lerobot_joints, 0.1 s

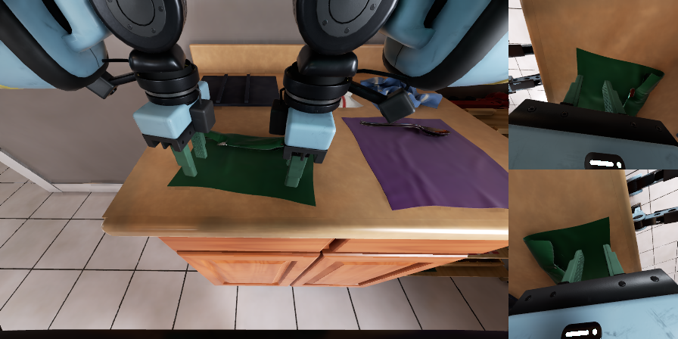R joints 151 26 -92 110 116 -91 4, 427 -65 942, -2 1 -100, -98 18 2, 37. L joints 150 30 -92 108 113 -95 -23, 453 108 937, -1 4 -100, 98 -20 -2, 37. Torso joints 262. Base. Head 0 49. Camera 235 0 1159, 66 0 -75, 0 -100 0
{"right_j1.pos": 151.5, "right_j2.pos": 25.7, "right_j3.pos": -92.0, "right_j4.pos": 109.6, "right_j5.pos": 115.9, "right_j6.pos": -90.6, "right_j7.pos": 4.3, "right_grip.pos": 34, "left_j1.pos": 149.6, "left_j2.pos": 30.4, "left_j3.pos": -92.3, "left_j4.pos": 108.3, "left_j5.pos": 112.7, "left_j6.pos": -95.1, "left_j7.pos": -23.2, "left_grip.pos": 34, "t1.pos": 261.8, "forward.pos": 0.0, "left.pos": 0.0, "turn_left.pos": 0.0, "pan.pos": 0.0, "tilt.pos": 48.6}

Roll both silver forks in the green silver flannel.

{"right_j1.pos": 150.8, "right_j2.pos": 26.2, "right_j3.pos": -92.6, "right_j4.pos": 112.7, "right_j5.pos": 114.3, "right_j6.pos": -89.1, "right_j7.pos": 6.5, "right_grip.pos": 29, "left_j1.pos": 148.7, "left_j2.pos": 31.6, "left_j3.pos": -92.6, "left_j4.pos": 111.6, "left_j5.pos": 111.0, "left_j6.pos": -93.3, "left_j7.pos": -21.4, "left_grip.pos": 29, "t1.pos": 261.8, "forward.pos": 0.1, "left.pos": 0.0, "turn_left.pos": 0.0, "pan.pos": 0.2, "tilt.pos": 48.6}
